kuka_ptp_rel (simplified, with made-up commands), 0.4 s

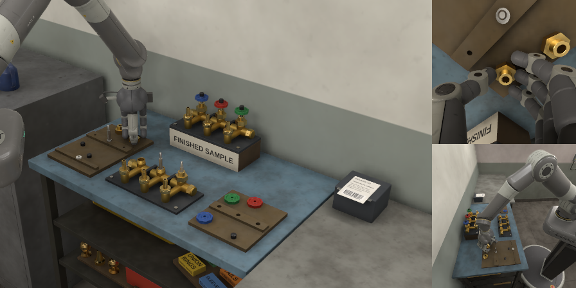R joints -50 48 -8 96 -1 42 -56, 475 402 36, 0 0 -100, 13 99 0, 27, tips 0 -24 175, 30 19 177, 0 26 178, -30 19 176. Torso joints 810. Base. Camera 324 -1283 917, 22 85 -48, 97 -24 2

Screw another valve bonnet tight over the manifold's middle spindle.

PTP_REL {A1 0.91, A2 -3.50, A3 0.30, A4 1.57, A5 -1.80, A6 2.14, A7 -4.35}
GRIP(11.7)
SET_middle({middle_x 0.0, middle_y -1.1, middle_z 0.1})
